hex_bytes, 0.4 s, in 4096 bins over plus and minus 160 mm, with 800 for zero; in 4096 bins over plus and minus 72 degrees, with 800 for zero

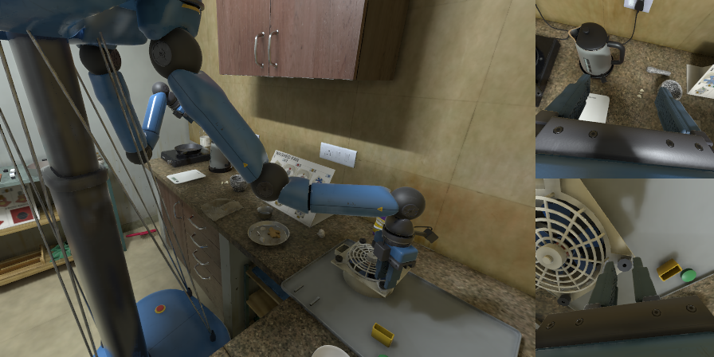R 321 486 501, 0 100 0, 29 0 -96, 25. L -370 239 1318, 53 71 47, 67 0 -75, 94. Base. Camera 1326, 1 39 92, 100 -3 0

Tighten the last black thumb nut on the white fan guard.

8047F38067FB8022EFBB4800800800800800800000800800800
